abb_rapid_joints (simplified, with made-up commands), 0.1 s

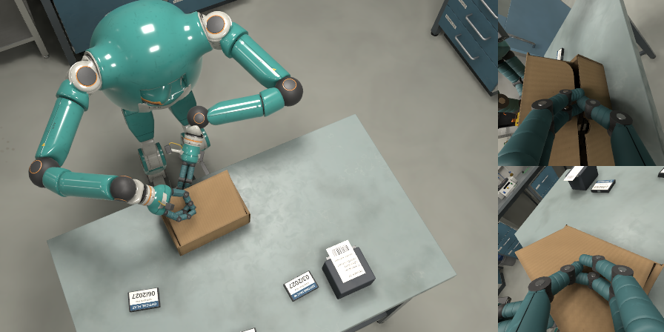R joints 87 63 -38 98 97 -64 107, 599 -87 994, 30 68 -67, 63 -67 -40, 0, tips 0 -5 145, 12 6 146, -12 -5 136. L joints 105 48 -73 127 -146 66 -89, 505 -81 942, 63 -55 -55, -60 11 -80, 0, tips 0 2 144, 12 -3 146, -12 -2 145. Torso joints 387. Base. Camera 1249 -215 2620, -39 19 -90, 42 91 1
T_ROB_R: MoveAbsJ [87.3,63.4,-37.6,98.2,97.2,-64.4,106.5], v10, fine, tool0;
T_ROB_R: g_MoveTo 0.0;
T_ROB_R: Set_thumb [0.0,-5.2,145.2];
T_ROB_R: Set_index [11.5,5.5,145.6];
T_ROB_R: Set_middle [-11.5,-4.7,136.5];
T_ROB_L: MoveAbsJ [105.0,47.7,-72.6,126.8,-146.2,66.0,-88.8], v10, fine, tool0;
T_ROB_L: g_MoveTo 0.0;
T_ROB_L: Set_thumb [0.0,2.4,143.9];
T_ROB_L: Set_index [11.5,-3.3,146.2];
T_ROB_L: Set_middle [-11.5,-1.7,145.2];
Set_torso [387.2];
Set_base [0.0,0.0,0.0];

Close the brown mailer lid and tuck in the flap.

T_ROB_R: MoveAbsJ [87.0,63.0,-37.7,97.6,97.3,-64.3,105.6], v40, fine, tool0;
T_ROB_R: Set_thumb [0.0,-7.8,145.9];
T_ROB_R: Set_index [11.5,4.7,145.3];
T_ROB_R: Set_middle [-11.5,8.2,144.2];
T_ROB_L: MoveAbsJ [104.8,47.6,-72.9,126.3,-146.1,65.7,-89.0], v40, fine, tool0;
T_ROB_L: Set_thumb [0.0,-3.0,141.7];
T_ROB_L: Set_index [11.5,2.9,143.4];
T_ROB_L: Set_middle [-11.5,2.9,143.5];
